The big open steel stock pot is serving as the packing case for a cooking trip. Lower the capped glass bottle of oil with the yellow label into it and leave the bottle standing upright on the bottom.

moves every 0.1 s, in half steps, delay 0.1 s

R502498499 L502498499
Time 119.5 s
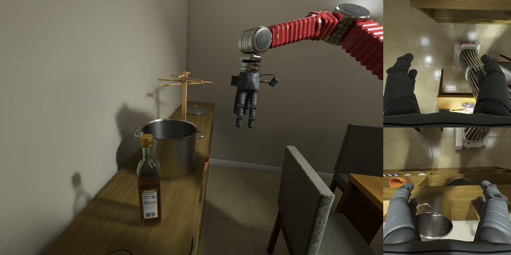C522 R546546395500600500483500401126t518426647i518574647m482574647r482426647e624470416 L522554207500600500517500599126t518574647i518426647m482426647r482574647e578509149

R502502499e499494492 L502502499e498514501
R502514499e497490480 L502514499e494538500
R500530500e496496474 L500532500e492560501
R500544500e494506472 L500544500e492570501
R500550500e493514475 L500550500e494572502
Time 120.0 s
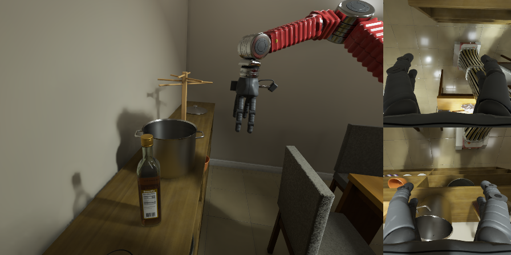C522 R546553395500600500483500401126t518426647i518574647m482574647r482426647e623469411 L522561207500600500517500599126t518574647i518426647m482426647r482574647e577521149

R502544499e494518479 L502544499e496564501
R503540501e495522482 L502542499e496560501
R502534499e496522484 L502536499e494556502
R502534499e495522482 L503534501e494556502
R502534499e497520480 L503532501e493558503
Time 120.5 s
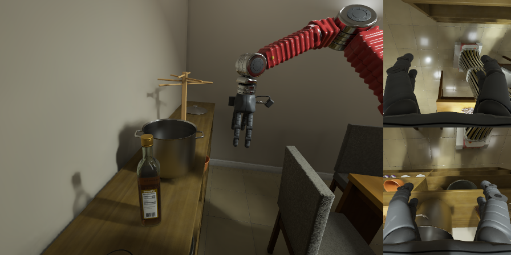C522 R546565395500600500483500401126t518426647i518574647m482574647r482426647e622475406 L522573207500600500516500599126t518574647i518426647m482426647r482574647e575537149

R502526499e498518477 L502526499e491558505
Re498504479 Le491540505
hold
hold
hold
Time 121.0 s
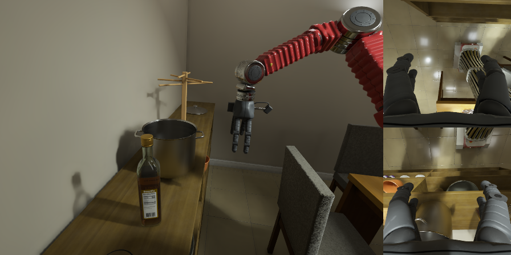C522 R546568395500600500483500401126t518426647i518574647m482574647r482426647e622476402 L522576207500600500517500599126t518574647i518426647m482426647r482574647e574546150

hold
R493498494501498504500t500501500i500499500m500499500r500501500
R481496484501496508500t500505500i500495500m500495500r500505500e498506505
R463492469502494516500t500508500i500492500m500492500r500508500e493516515
R443490458503492525500t500510500i500490500m500490500r500510500e488522520
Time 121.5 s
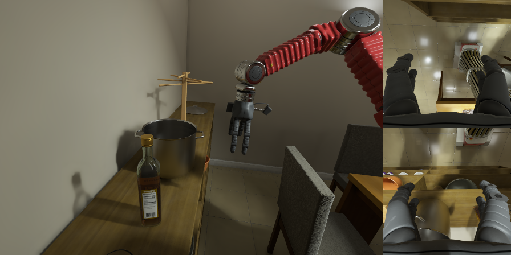C522 R541568392493600501486500401121t518431647i518569647m482569647r482431647e621478403 L522576207500600500517500599126t518574647i518426647m482426647r482574647e574546150

R431488447503490529500t500510500i500490500m500490500r500510500e480528521
R424486441504488533500t500508500i500496500m500496500r500504500e474536523
R424486441502486533500t500505500i500496500m500496500r500504500e470538522
R421486440500486534500t500497500i500499500m500499500r500501500e464536518
R422486442500488534500t500503501i500485501m500485501r500515501e461532511
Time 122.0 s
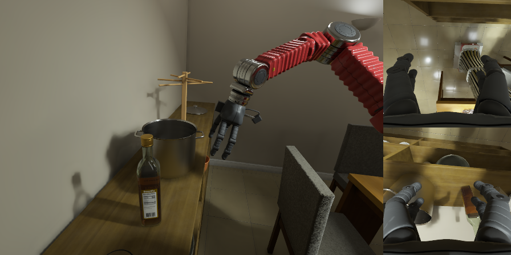C522 R520565376465594501497500400102t518442647i518559647m482559647r482441647e612487408 L522576207500600500517500599126t518574647i518426647m482426647r482574647e574546150

R422488442498488535500t500497500i500500499m500500499r500500499e460528502
R420488441499488537500t500502499i500500499m500500499r500500499e457528499
R420486441498486535500t500508500i500491500m500491500r500509500e452532499
R426488447498488533500t500502500i500502500m500502500r500499500e454532498
R435490454498490529500i500503500m500503500r500497500e462520489
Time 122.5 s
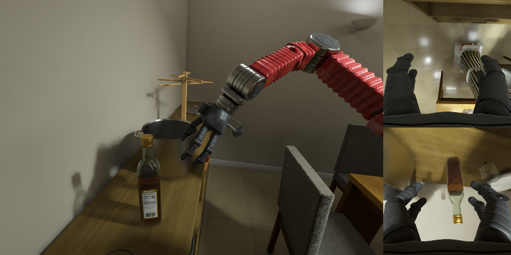C522 R497561360438578495508500400088t518446647i518550647m482550647r482450647e600494408 L522576207500600500517500599126t518574647i518426647m482426647r482574647e574546150

R455492466497492520500t500497499
R477494479499496513500
R490494491
R499498498499498503500
hold
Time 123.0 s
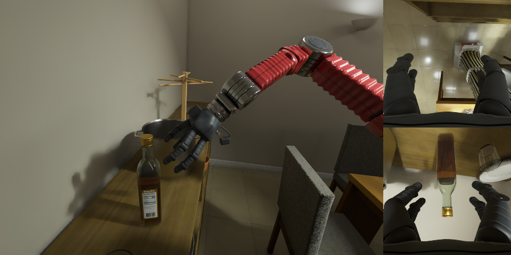C522 R490560355430571491513500401097t518443646i518557647m482557647r482443647e596496405 L522577207500600500517500599126t518574647i518426647m482426647r482574647e574546150

R503498501500500500500
R500498500t500506500i500499500m500499500r500501500
R493504498t500509500i500496500m500496500r500504500
R484514498
R469528497500498500500t500502500i500496500m500496500r500504500
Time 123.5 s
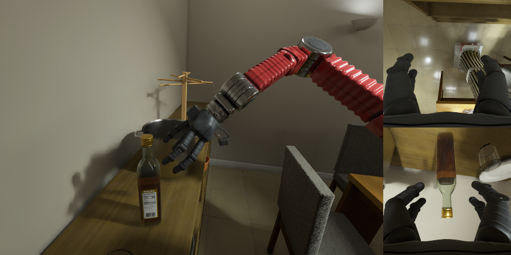C522 R488562354430571491513500401087t518451646i518554647m482554647r482446647e594496405 L522577207500600500517500599126t518574647i518426647m482426647r482574647e574546150

R456538498t500499500i500496500m500496500r500504500
R453544494i500496500m500496500r500505500
R457542493t500501500i500495500m500495500
R462540495t500502500i500495500m500495500r500505500
R469534497t500503500i500495500m500495500r500505500e469536492
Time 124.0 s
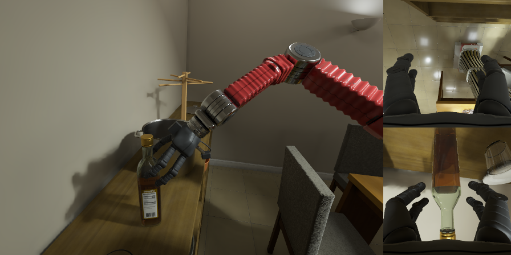C522 R476574353430571490514500401081t518451646i518548647m482548647r482452647e583503399 L522577207500600500517500599126t518574647i518426647m482426647r482574647e574546150

R480522497t500503500i500495500m500495500r500505500e478534500
R490510497t500503500i500495500m500495500r500505500e489526504
R499500498t500503500i500495500m500495500r500505500e496508501
Ri500495500m500495500r500505500e500500500
R502496499t500504500i500495500m500495500r500505500
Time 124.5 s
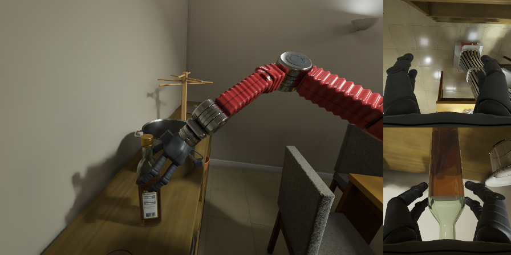C522 R473577353430571490514500401069t518456646i518541647m482541647r482459647e580508399 L522577207500600500517500599126t518574647i518426647m482426647r482574647e574546150

Rt500505500i500495500m500495500r500505500
Rt500505500i500495500m500495500r500505500
Rt500505500i500495500m500495500r500505500
Rt500505500i500499500m500495500r500501500
Rt500501500i500499500m500499500r500501500
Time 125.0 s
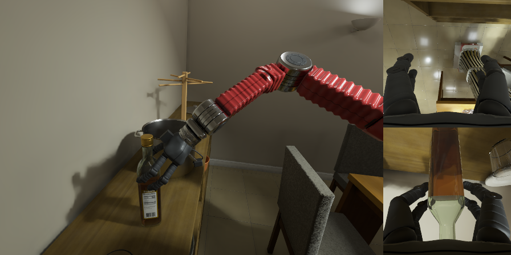C522 R473578353430571490514500401059t518462647i518537647m482535647r482463647e580508399 L522577207500600500517500599126t518574647i518426647m482426647r482574647e574546150

Rt500513498i500480496m500481496r500520496
Rt500525493i500462487m500464487r500538487
Rt500535489i500452479m500453479r500548479
Rm500456480
Rt500533489m500457481
